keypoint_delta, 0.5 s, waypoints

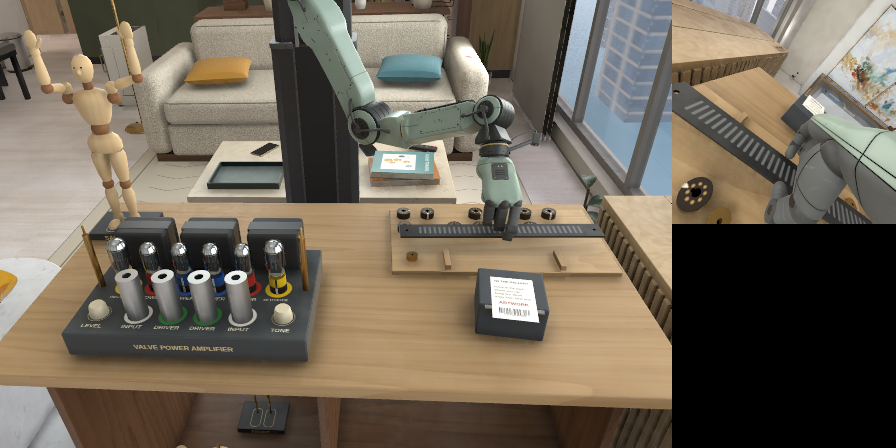R 343 650 974, 0 100 -2, -7 -2 -100, 25, tips 22 25 130, 22 86 132, 8 53 79, -13 51 70. Base. Camera 703, -2 53 85, 100 4 0

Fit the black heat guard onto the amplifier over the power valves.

R477464494500500484502500514t501512496i502487495m500501498r500500498 B500500500
